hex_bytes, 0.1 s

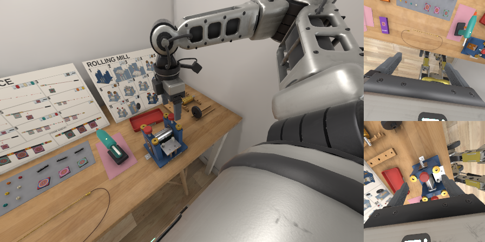R -38 275 326, 0 100 1, 50 0 -87, 85. L -353 113 18, 0 100 0, 76 0 64, 110. Base. Head -40 46. Camera 465, 0 72 69, 100 0 0

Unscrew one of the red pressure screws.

7FF80183A7FB7EE8023AB800800800800800800000800800800800800
